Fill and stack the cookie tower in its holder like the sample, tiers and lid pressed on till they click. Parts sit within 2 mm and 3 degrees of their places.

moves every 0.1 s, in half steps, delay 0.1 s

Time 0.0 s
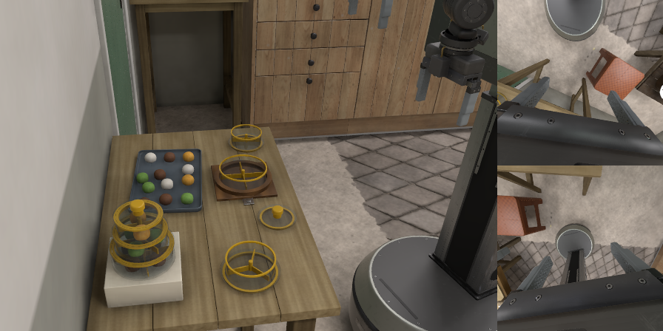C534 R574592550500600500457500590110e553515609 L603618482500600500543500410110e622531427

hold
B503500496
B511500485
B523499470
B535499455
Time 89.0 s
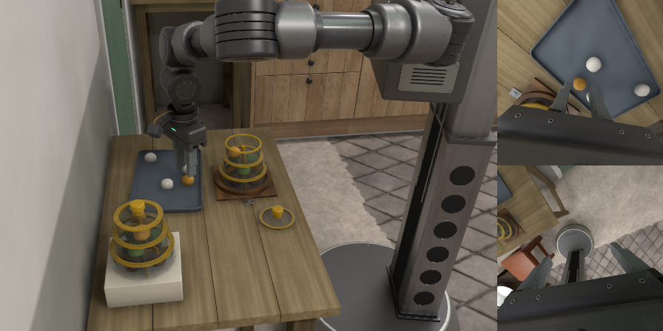C534 R529592588500600500508500600110e540515650 L468663488500600500434500575034e502565446

hold
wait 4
L500510500
L500522500
L500532500
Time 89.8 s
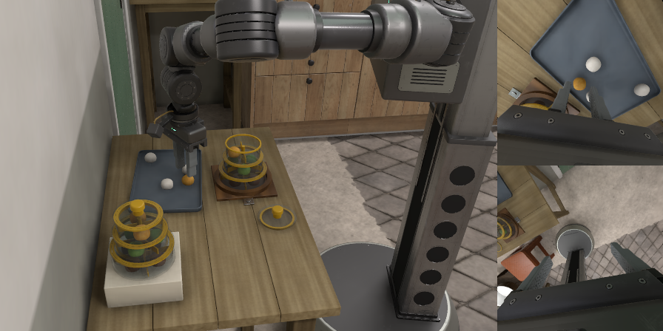C534 R529592588500600500508500600110e540515650 L468663488500600500434500575034e502566446

L500532500500500500497
L500526498
L500518500
L500508500500500500497
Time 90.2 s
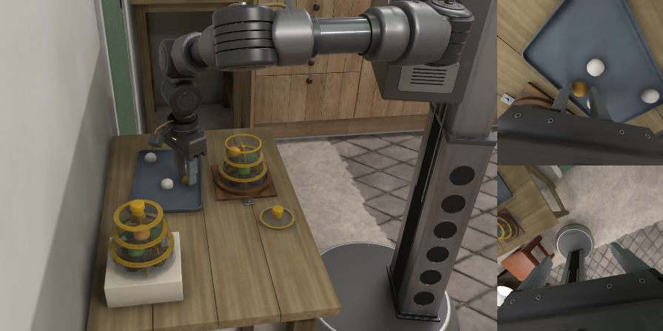C534 R529592588500600500508500600110e540515650 L468669488500600500434500575031e501570446

L500504500
L500500500500500500497
hold
hold
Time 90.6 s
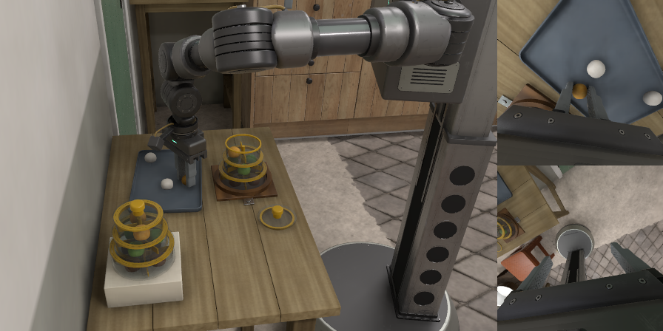C534 R529592588500600500508500600110e540515650 L468670488500600500434500576027e501570447

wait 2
L500482500
L500460500
L502424500e509444490
L508400500500502500500e513428487
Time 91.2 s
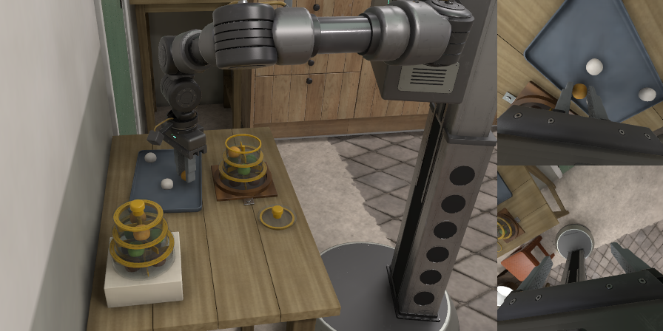C534 R528592588500600500508500600110e540515650 L468666488500600500434500575027e501568446

L520384503500510500500e521416480
L540386505500522500500
L570410508500540500500
L598438512500554500500
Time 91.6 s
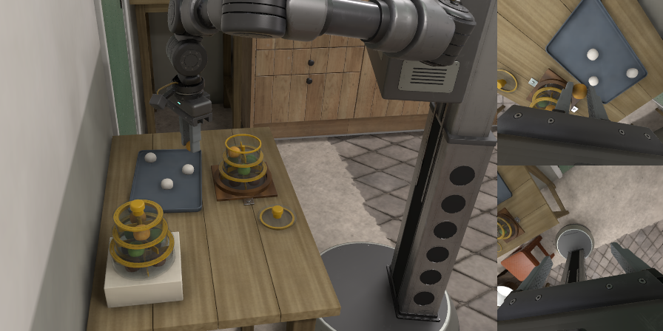C534 R529592588500600500508500600110e540515650 L473645489499600500442499581027e505554443

L616478514500554500500
L620502515500546498500
L610518513498536498500e503498495
L590522510498528498500
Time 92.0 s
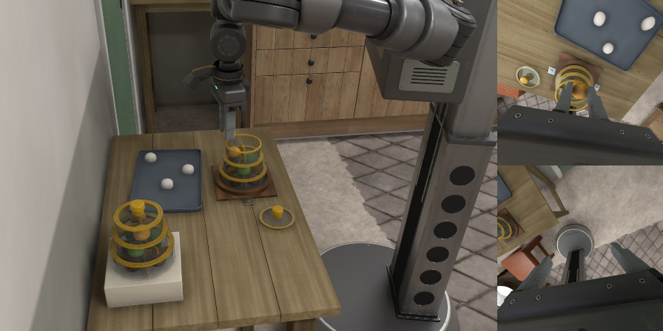C534 R529592588500600500508500600110e540515650 L497641491499600500474500596027e509548437

L561520510500520498500
L532516505500512498500
L512510503
hold
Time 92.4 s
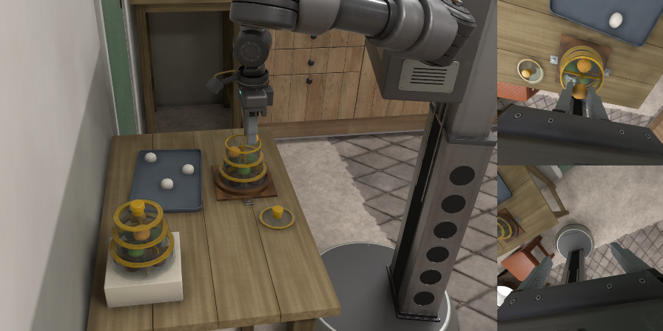C534 R529592588500600500508500600110e540515650 L505644493500600500483500599027e509549437

hold
hold
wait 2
L500500498500502500500
hold
